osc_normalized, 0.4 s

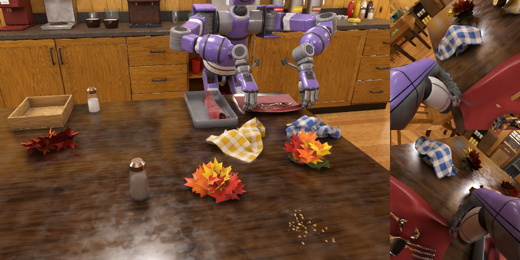R 631 -102 788, 0 -1 -100, 100 6 0, 0, tips 15 44 122, 20 58 125, 5 55 124, -12 53 122. L 644 137 787, 0 0 -100, -100 5 0, 0, tips 15 -46 122, 21 -57 125, 4 -54 124, -13 -52 122. Base. Camera 1755 -535 1258, -88 16 -44, 18 98 0

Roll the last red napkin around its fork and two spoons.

[-0.017, 0.000, 0.029, 0.000, 0.000, 0.000, 1.00, 0.000, 0.000, 0.000, 0.000, 0.000, 0.000, 0.000, 0.000, 0.000, 0.000, 0.000, 0.000, -0.026, 0.001, 0.034, 0.000, 0.000, 0.000, 1.00, 0.000, 0.000, 0.000, 0.000, 0.000, 0.000, 0.000, 0.000, 0.000, 0.000, 0.006, 0.000, 0.000, 0.000, 0.000]
